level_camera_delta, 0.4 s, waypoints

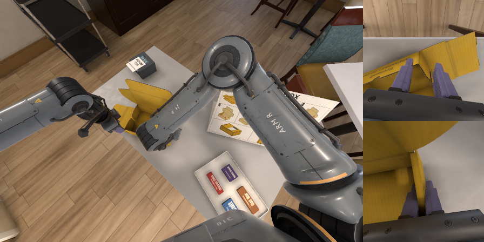R -39 670 215, 15 90 41, 95 -1 -32, 13. L -290 594 204, 2 100 3, -61 -1 79, 40. Base. Head -20 69. Camera 1507, 0 93 36, 100 0 0

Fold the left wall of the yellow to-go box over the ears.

R543499487500479501487 L459512443498565503500 B500500500
